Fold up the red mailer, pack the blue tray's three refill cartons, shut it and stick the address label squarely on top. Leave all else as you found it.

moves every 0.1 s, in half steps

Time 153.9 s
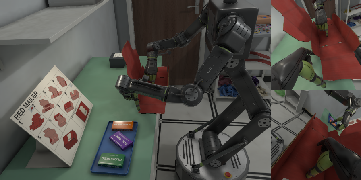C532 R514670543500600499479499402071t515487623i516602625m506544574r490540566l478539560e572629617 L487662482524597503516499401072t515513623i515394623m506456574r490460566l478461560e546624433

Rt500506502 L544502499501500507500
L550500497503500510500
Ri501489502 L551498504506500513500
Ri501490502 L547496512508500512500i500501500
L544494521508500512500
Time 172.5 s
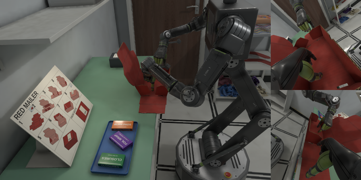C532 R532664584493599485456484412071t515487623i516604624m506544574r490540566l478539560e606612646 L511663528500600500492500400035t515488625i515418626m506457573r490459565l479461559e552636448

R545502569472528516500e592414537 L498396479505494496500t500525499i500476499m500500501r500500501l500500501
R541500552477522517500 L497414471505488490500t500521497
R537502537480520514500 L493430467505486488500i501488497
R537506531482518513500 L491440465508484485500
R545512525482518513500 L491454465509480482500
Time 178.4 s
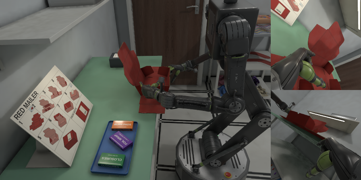C532 R545694599431557456451418470071t515487623i516604624m506544574r490540566l478539560e639641603 L506649512514507599598487487070t515512623i517399625m506457574r490459565l479461559e598650450

L502512499499500496500i498495498
L506510498i497494497
L510510497i496493497
L513508497i496493497
L513508497502500499500i495493497
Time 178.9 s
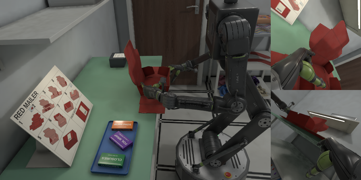C532 R545694599431557456451418470071t515487623i516604624m506544574r490540566l478539560e639641603 L509650512515507599598487486071t515513623i518396625m506457574r490459565l479461559e600650450

L507512496501500507500i495493497m500500501e510496494
L502516496501500517500i494495497e505496490
L500518497501500520500e502500499
L500518500503500519500i494497498e501502502
L501518504503500513500t497500500e500500500
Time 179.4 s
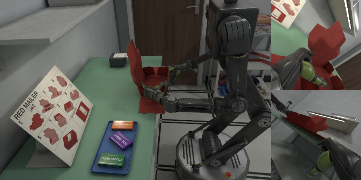C532 R545694599431557456451418470071t515487623i516604624m506544574r490540566l478539560e639641603 L510652512514507599599504486072t520512623i515393623m506457574r490459565l479461559e601649450

L501518507501498507500t495500500
L501516510501498504500t492501499
R497500500 L502514512500500503500t490503498i496500499
L502514506
Lt489506498i497501500
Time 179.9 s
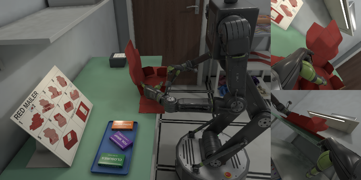C532 R545694599431557456451418470071t515487623i516604624m506544574r490540566l478539560e639641603 L509652514513507599599508486070t520509624i514392622m506457575r490459565l479461559e601650451

Lt488506497i497501500
Lt487506497i497502501
Lt486506497i497503501
Li498503501
Lt491489501
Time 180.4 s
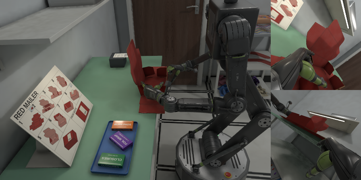C532 R545694599431557456451418470071t515487623i516604624m506544574r490540566l478539560e639641603 L509652514513507599599508486072t519513623i514394624m506457575r490459565l479461559e601650451

Lt491484502
Lt492487501
Lt493498499i496499499
Lt492504498i496497498
Lt490505498i496496498
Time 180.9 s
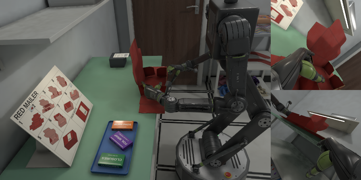C532 R545694599431557456451418470071t515487623i516604624m506544574r490540566l478539560e639641603 L510653515513507599599508487060t516501625i514395624m506457575r490459565l479461559e601650451

Lt489504498i497494497
hold
hold
hold
R498474494 L502514499
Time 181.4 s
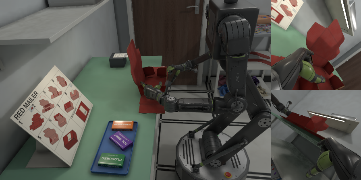C532 R545693599431557456451418470071t515487623i516604624m506544574r490540566l478539560e639641603 L510652515513507599599507486062t517501625i514391622m506457575r490459565l479461559e601650451

R497450490
R499438490e538478507
R500438494e534478513
R499438496500498500500e529478515
R496440493500496500500e523478517
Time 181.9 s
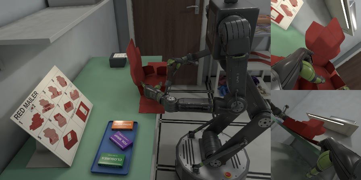C532 R545679597431558456451418469071t515487623i516604624m506544574r490540566l478539560e648636605 L510652514513507599599507486063t517502625i514391622m506457575r490459565l479461559e601650450

R494442490500490500500i499503499e515478527
R491444484500484500500i499504499e504480536
R485444479502480499500e492478546
R479448476505474496500
R472454476506470495500i501503499
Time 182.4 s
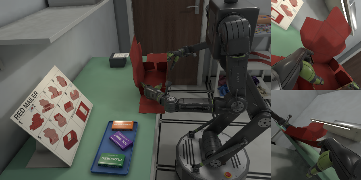C532 R543663592442560445456420459071t515487623i514604624m506544574r490540566l478539560e648630616 L510653514513508599599508486065t511504624i514390622m506457575r490459565l479461559e601649450

R466458479508468494500i501504499
R463464479508466494500
R462470477508466494500
R460472471506466495500 Lt497499500
R457474468506466495500 Lt499496500
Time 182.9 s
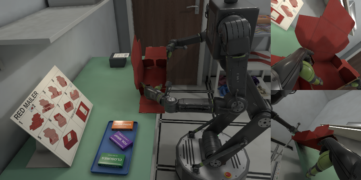C532 R534655585464566434468425442072t515487623i515606624m506544574r490540566l478539560e630626631 L510653514512508599599508487065t508504624i514391622m506457575r490459565l479461559e601649451

R455478465507466496500 L503512503502502493500t500493500
R456482467507468499500e408500515 L503514503501500486500t501494500e500498487
R473488478504480499500 L503516503500500484500
L501516502500500484500t502499499i497497498
R500498497 L504514502500502487500
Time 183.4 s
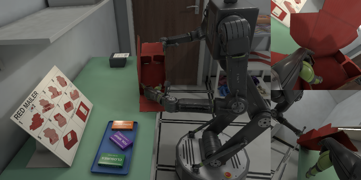C532 R527652579478570432478428434072t515487623i515607623m506544574r490540566l478539560e612626635 L510654514512508599599500487058t510497623i517390622m506457574r490459565l479461559e601649448

L504514502501502492500i495499499
Ri500501500
Lt500499500
L501512504t501495499i495500499
Ri500501500 Lt502493499
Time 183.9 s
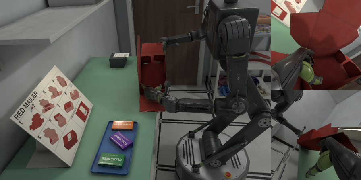C532 R527652579478570432478428434072t515487623i515606624m506544574r490540566l478539560e612626635 L510654514513508599599500487055t512494622i517391622m506457574r490459565l479461559e601649448

L497500500500500500500t502493499
Lt502496499i495498499
Lt502494498
Li497501500
Ri501500500
hold
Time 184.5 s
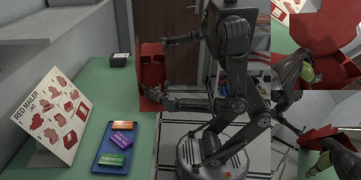C532 R527652580478569432478428434072t515487623i515606623m506544574r490540566l478539560e612626635 L509654514512509599599501488046t515485620i515389622m506457574r490459565l479461559e601649448

L503506500502500496500
L503508500502502493500
Ri499500499 L504512502502502493500i497500499
L504514502502502493500
Ri499499500 L503514503t500499500i496498499
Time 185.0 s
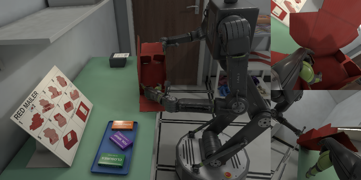C532 R527652579478569432478428434072t515487623i515605623m506544574r490540566l478539560e612626635 L510654514513508599599500487045t515484620i517391622m506457574r490459565l479461559e601649448

Ri500498501 Lt501496498
Ri500497501 Lt502494497
Ri500496501 Lt503494497i495502500
Ri500496501 Lt502497497
Ri501496501 Lt501494496
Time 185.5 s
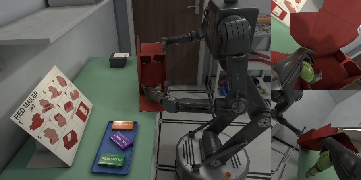C532 R527652579478569432478428434069t515487623i515600624m506544574r490540566l478539560e612626635 L510655514513508599599500487039t519477616i518389622m506457574r490459565l479461559e601649448

Ri501496501 L501512502t501494496i495500499
Ri500503500 L501512502
Ri499507499 Lt498497497
Lt497498497i495499499
Ri500503499 Lt498498496
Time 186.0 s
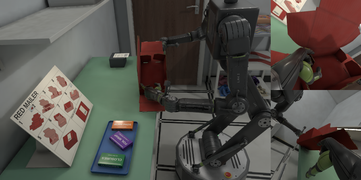C532 R527652579478569432478428434071t515488623i515605624m506544574r490540566l478539560e612626635 L510655514513509599599499487033t521471611i517389621m506457575r490459565l479461559e601649447

L501514502503502495500
R502500499498504501500 Lt500500499i498500500
R510504499498514501500 Lt500501501i499500500
R517506499496524501500 L503510503t500502503i500499500
R520506499496528501500 L503496503502502499500t499503502i499497498
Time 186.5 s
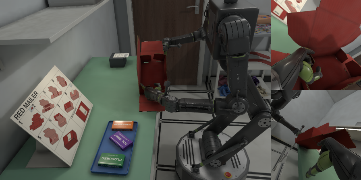C532 R529652579471568433473427438071t515488623i515604624m506544574r490540566l478539560e619626634 L510655514512508599599499488034t523471610i519388621m506457575r490459565l479461559e601649447

R519506497496524501500 L503484500501500502500t499509505i498496498
R509504498498514501500 L502474496503500503500t497534513i497500500
R506506498498508501500 L500468494t498534512i497504502
R513518497495516504500 L500468494t497524505i498507503
R520534496494526505500 L499470493502500496500t497510499
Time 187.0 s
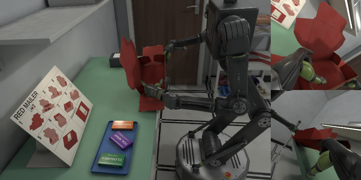C532 R532655579459565437464424445071t515488623i515604624m506544574r490540566l478539560e630628630 L510649514512509599599500488068t520507624i515391623m506457575r490459565l479461559e602648445

R523542496495528504500e555520451 L494474487501502486500t496505499i500503501
R520544499497522503500e543516455 L489480483500504482500t496503499
R514542501497516503500e526518460
R510544502497510503500 L496498495
R508544504498508501500
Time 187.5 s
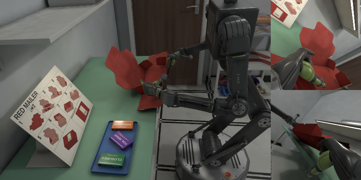C532 R537667580446562443458421455071t515488623i515604624m506544574r490540566l478539560e640634617 L509645511515507599599491486071t515512623i515394624m506457575r490459566l479461559e599647440

R507544505500506500500
R507544505498506501500
R505544503498506501500
R503544503498504501500
R501544504498502501500e486514486
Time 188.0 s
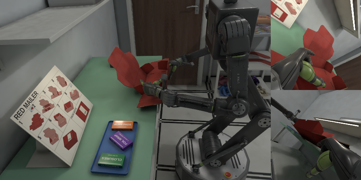C532 R538679581442560445456420459071t515488623i515604624m506544574r490540566l478539560e640638609 L509645511515507599599491486071t515512623i515394624m506457575r490459566l479461559e599647440

R501546504498502501500e484512487
R500544503500504500500
R500544503498504501500
R501542504498504501500
R504534507498506501500
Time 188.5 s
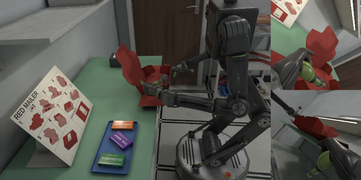C532 R538691582439558446456419462071t515488623i515604624m506544574r490540566l478539560e635643605 L509645511515507599599491486071t515512623i515394624m506457575r490459566l479461559e599647440

R505524506500506503500
hold
R500502500
hold
hold
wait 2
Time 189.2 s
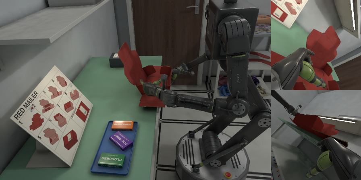C532 R539694583437557448456418463071t515488623i515604624m506544574r490540566l478539560e633644603 L509645511515507599599491486071t515512623i515394624m506457575r490459566l479461559e599647440

hold
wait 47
R530506477499508498500
R561512454500514497500e566490454
R568504437503512497500e575482449
R555488429505508496500e568478453
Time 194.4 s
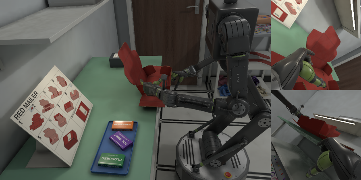C532 R548696575434559452453419466071t515488623i515604624m506544574r490540566l478539560e644642595 L509645511515507599599491486071t515512623i515394624m506457575r490459566l479461559e599647440

R543476427502506496500e563474457
R533464425502504496500
R519452426502504496500
R504442434503506495500
R486440441503506495500
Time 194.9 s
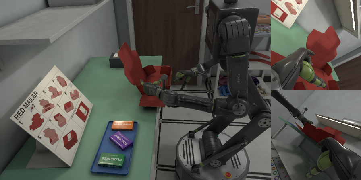C532 R555684554435564458446423466071t515488623i515604624m506544574r490540566l478539560e659634585 L509645511515507599599491486071t515512623i515394624m506457575r490459566l479461559e599647440

R473446452e508492506
R468468475500502500500e490506522
R468488496e480512520
R470498505e478516514
R471498506e478514511
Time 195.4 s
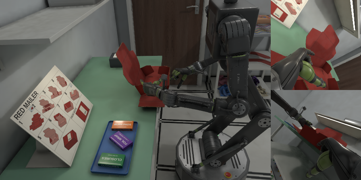C532 R547678550435564460446423466071t515488623i515604624m506544574r490540566l478539560e657635588 L509645511515507599599491486071t515512623i515394624m506457575r490459566l479461559e599647440

R475500505e481512508
R488500508i500502499e490506506
R521506524
R552510545498500501500
R551518567498502504500i500503499
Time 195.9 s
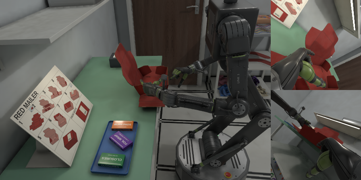C532 R552680557434563459446423467070t515487623i515602625m506544574r490540566l478539560e659634589 L509645511515507599599491486071t515512623i515394624m506457575r490459566l479461559e599647440

R533524579495502507500
R517526588495502507500e490502522
R508524590497500505500e483506535
R504524591e477508541
R502524592498498501500
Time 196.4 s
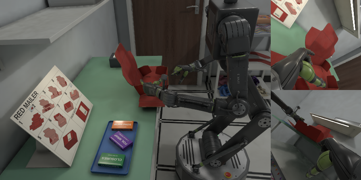C532 R556686581431559458450419470071t515487623i515604624m506544574r490540566l478539560e657634594 L509645511515507599599491486071t515512623i515394624m506457575r490459566l479461559e599647440

R500520592498498501500
R498518588498498501500
R497514574500498503500e464514523
R496512554501496502500e468516509
R496506527500498500500
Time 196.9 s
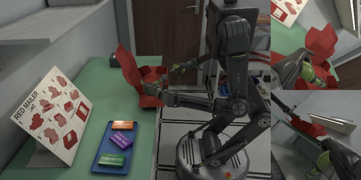C532 R555691600431557455452418469071t515487623i515604624m506544574r490540566l478539560e647638602 L509645511515507599599491486071t515512623i515394624m506457575r490459566l479461559e599647440

R499502508
hold
hold
hold
hold
hold
R499498498
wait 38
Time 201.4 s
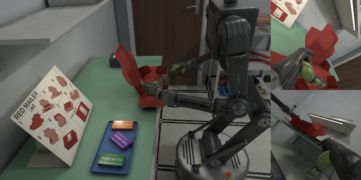C532 R555691600431557455452418469071t515487623i515604624m506544574r490540566l478539560e647638602 L509645511515507599599491486071t515512623i515394624m506457575r490459566l479461559e599647440

R485504513500498500500 L491510505500496497500
R471508525500496500500 L483520511500492497500
R456508516 L487522509500494497500
R452508499 L494520502499498496500
R460506490 L499518498499500496500
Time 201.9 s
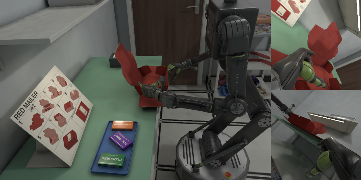C532 R546693603432557454453418469071t515487623i515604624m506544574r490540566l478539560e638641605 L506649513511507599599488490071t515512623i517395624m506457575r490459566l479461559e598648443

R470504489 L502514499499500496500
R479502491 L507512499
R485502495 L510512499m500500499
R492502496 L512510498
L510510497500500497500
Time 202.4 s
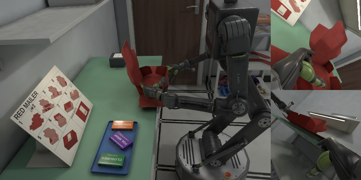C532 R542694601432557454452418468071t515487623i515604624m506544574r490540566l478539560e635643604 L508650512511507599599488490071t515512623i519395624m506457574r490459566l479461559e600648443

R499498498 L506514498501500507500
L504518499501500517500i495498499
L503518500503500519500
L501518502503500516500i494499498
L500516506502500512500i494499498
